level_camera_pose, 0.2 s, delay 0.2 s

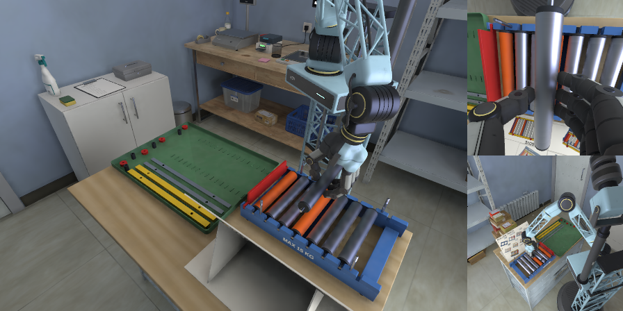R 266 535 588, -13 98 17, 76 21 -62, 29, tips 0 -27 175, 30 25 178, 0 25 178, -30 25 178. Base. Camera 715, 0 60 80, 100 0 0
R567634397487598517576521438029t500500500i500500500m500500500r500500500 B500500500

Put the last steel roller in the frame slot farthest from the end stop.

R590634375477594526573534440014t500526489i500486496m500486496r500486496
